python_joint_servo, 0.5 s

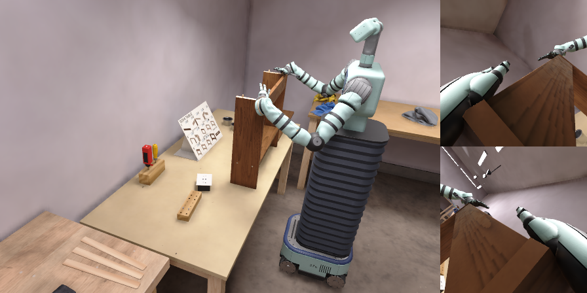R joints 22 38 5 98 135 -80 -33, 457 -214 1236, 27 71 -64, 21 61 76, 25, tips 48 86 62, 22 119 83, 4 129 86. L joints 23 35 9 96 134 -86 -30, 461 218 1234, 26 -71 -65, -21 62 -76, 25, tips 46 -87 62, 23 -120 81, 3 -129 86. Torso joints 430. Base. Camera 145 1764 1787, 29 -83 -47, -94 -35 4
right.servo_j([0.381, 0.672, 0.092, 1.719, 2.357, -1.392, -0.574])
right.gripper.move(0.025)
right.move_thumb(0.048, 0.086, 0.062)
right.move_index(0.022, 0.119, 0.083)
right.move_middle(0.004, 0.129, 0.086)
left.servo_j([0.403, 0.611, 0.152, 1.679, 2.347, -1.507, -0.529])
left.gripper.move(0.025)
left.move_thumb(0.046, -0.087, 0.062)
left.move_index(0.023, -0.120, 0.081)
left.move_middle(0.003, -0.129, 0.086)
torso.move(0.430)
base.move(0.000, 0.000, 0.000)

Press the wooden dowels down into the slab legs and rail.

right.servo_j([0.373, 0.636, 0.101, 1.711, 2.360, -1.377, -0.599])
right.gripper.move(0.023)
right.move_thumb(0.045, 0.088, 0.063)
right.move_index(0.022, 0.121, 0.081)
left.servo_j([0.408, 0.587, 0.156, 1.655, 2.372, -1.508, -0.550])
left.move_thumb(0.046, -0.087, 0.063)
torso.move(0.429)
